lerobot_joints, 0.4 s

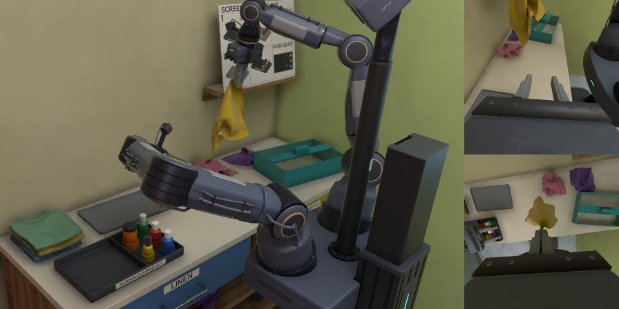R joints -47 25 -13 61 -17 98 34, 450 -50 422, 17 -1 -99, -5 -100 0, 2. L joints 73 43 76 105 -2 61 -91, 418 182 202, 5 -87 -50, -100 -3 -3, 40. Torso joints 501. Base. Camera -549 1070 854, 61 -68 -41, -72 -69 7
{"right_j1.pos": -46.8, "right_j2.pos": 24.9, "right_j3.pos": -13.1, "right_j4.pos": 60.8, "right_j5.pos": -17.0, "right_j6.pos": 98.2, "right_j7.pos": 34.1, "right_grip.pos": 2, "left_j1.pos": 73.0, "left_j2.pos": 43.5, "left_j3.pos": 76.1, "left_j4.pos": 105.2, "left_j5.pos": -2.2, "left_j6.pos": 60.5, "left_j7.pos": -91.0, "left_grip.pos": 36, "t1.pos": 501.3, "forward.pos": 0.0, "left.pos": 0.0, "turn_left.pos": 0.0}

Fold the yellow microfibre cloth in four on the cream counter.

{"right_j1.pos": -47.6, "right_j2.pos": 26.3, "right_j3.pos": -14.8, "right_j4.pos": 59.0, "right_j5.pos": -17.1, "right_j6.pos": 99.1, "right_j7.pos": 41.9, "right_grip.pos": 0, "left_j1.pos": 77.7, "left_j2.pos": 41.4, "left_j3.pos": 80.2, "left_j4.pos": 111.9, "left_j5.pos": -0.6, "left_j6.pos": 52.0, "left_j7.pos": -92.0, "left_grip.pos": 36, "t1.pos": 501.3, "forward.pos": -0.1, "left.pos": 0.0, "turn_left.pos": 0.0}
